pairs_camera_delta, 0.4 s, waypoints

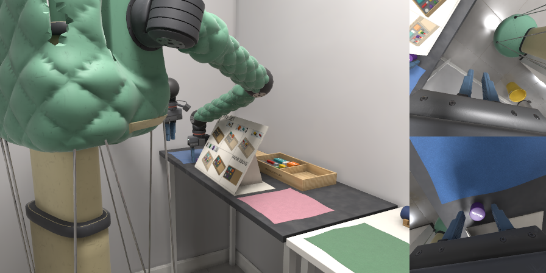R -27 113 1866, 1 97 22, 93 -9 35, 58. L -147 3 1566, 1 98 22, -62 17 -76, 20. Base. Camera 537, -1 -98 -21

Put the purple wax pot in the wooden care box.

R: position x=+0 y=+0 z=+0 rotation rx=-0.3 ry=+0.0 rz=+0.2 grip=-58 | L: position x=+0 y=+0 z=+0 | base forward=+0 left=+0 turn_left=+0.0
